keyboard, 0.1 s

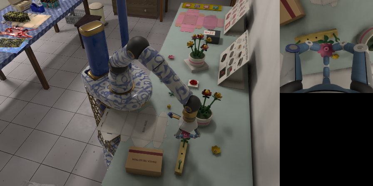R 189 933 627, 1 100 6, 85 -4 52, 35, tips 0 -26 132, 23 12 133, -22 13 133. Base. Camera 1085, -3 70 71, 100 5 0

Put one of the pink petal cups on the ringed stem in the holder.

> f4 x15
